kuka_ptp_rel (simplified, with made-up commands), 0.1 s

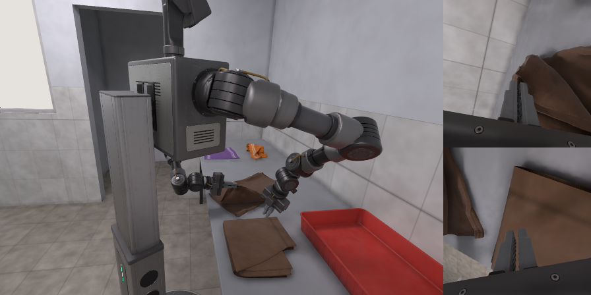R joints 74 36 -125 108 -31 -16 -32, 388 -180 86, -1 34 -94, 3 -94 -34, 6. L joints 25 20 -117 94 82 -24 -58, 407 54 118, 90 -38 -19, -21 -1 -98, 3. Torso joints 918. Base. Camera -292 -658 638, 61 73 -30, 77 -63 4

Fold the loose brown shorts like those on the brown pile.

R: PTP_REL {A1 0.00, A2 -0.45, A3 0.16, A4 -0.32, A5 -0.16, A6 0.11, A7 0.29}
R: GRIP(8.1)
L: PTP_REL {A1 0.15, A2 0.47, A3 -0.05, A4 0.15, A5 -0.14, A6 0.14, A7 0.35}
L: GRIP(1.8)
